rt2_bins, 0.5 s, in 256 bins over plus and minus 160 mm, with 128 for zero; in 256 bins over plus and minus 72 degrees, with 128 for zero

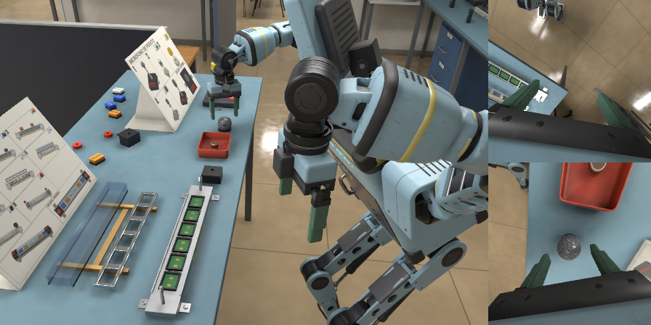R 352 -505 923, 1 0 -100, 100 5 1, 76. L 440 345 1174, 0 0 -100, 0 100 0, 110. Base. Camera 679 819 1604, -25 -80 -55, -96 28 1

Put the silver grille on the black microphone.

0 127 128 96 128 128 128 79 128 128 128 128 128 128 0 128 128 128
